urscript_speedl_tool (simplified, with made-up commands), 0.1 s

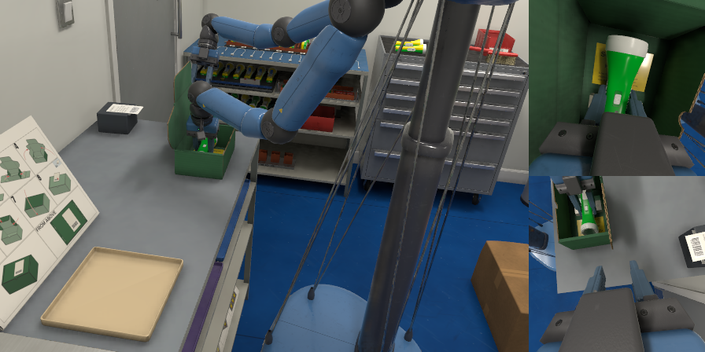R -192 556 1680, -12 82 -56, -99 -8 11, 44. L -149 705 1443, 3 96 26, 99 0 -12, 35. Base. Camera 744, 3 48 88, 100 -7 0

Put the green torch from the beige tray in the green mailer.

right: speedl(in_tool([0.000, 0.000, 0.000, 0.00, 0.00, 0.00]), a=5)
right: rq_move(136)
left: speedl(in_tool([0.001, -0.007, 0.003, 0.00, 0.00, 0.00]), a=5)
left: rq_move(113)
set_base([0.000, 0.000, 0.00])
